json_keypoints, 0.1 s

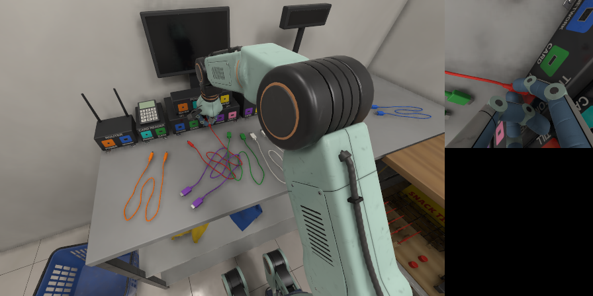R 638 35 42, 28 0 -96, 96 -3 28, 18, tips 0 28 102, 10 -6 142, -10 -6 142. Base. Head -21 47. Camera 89 182 490, 64 -24 -73, -35 -94 0
{"arm": {"points": [604.1, 35.8, 157.2, 619.7, 35.8, 36.7, 656.4, 34.8, 47.5], "thumb": [0.0, 28.4, 102.4], "index": [10.0, -6.3, 142.0], "middle": [-9.6, -5.7, 142.0]}, "base": [0.0, 0.0, 0.000], "head": [-0.360, 0.820]}

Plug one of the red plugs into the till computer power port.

{"arm": {"points": [606.4, 38.2, 157.4, 621.1, 38.1, 36.5, 661.0, 37.0, 48.6], "thumb": [0.0, 28.4, 101.9], "index": [-13.2, -4.2, 129.2], "middle": [13.2, -4.5, 129.2]}, "base": [0.2, 0.0, 0.000]}
